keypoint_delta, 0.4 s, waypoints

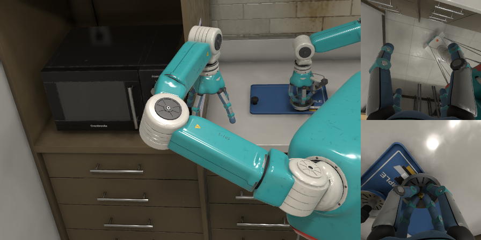R 346 1026 1547, 1 100 0, -100 1 0, 11, tips 0 -13 122, 12 0 122, 0 12 122, -12 0 122. L 10 769 1139, 0 100 0, 65 0 76, 126, tips 0 73 123, 73 0 123, 0 -73 123, -73 0 123. Base. Camera 1073, -5 57 82, 100 9 0

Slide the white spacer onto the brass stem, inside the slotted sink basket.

R500500500507501499493501500t500496500i504500500m500504500r496500500 L500500500 B500500500
